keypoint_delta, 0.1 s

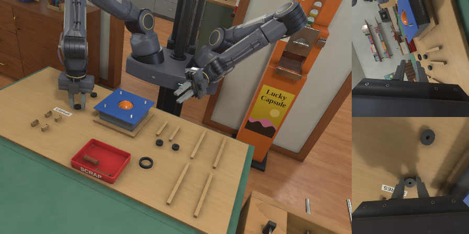R -254 606 806, 0 100 0, 100 0 5, 28. L 106 507 815, -64 30 -71, 43 90 -1, 23. Base. Camera 634, 11 59 80, 98 -18 0

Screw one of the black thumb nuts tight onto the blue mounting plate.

R499500499528500501473500499 L505473461528546514499551518 B500500500
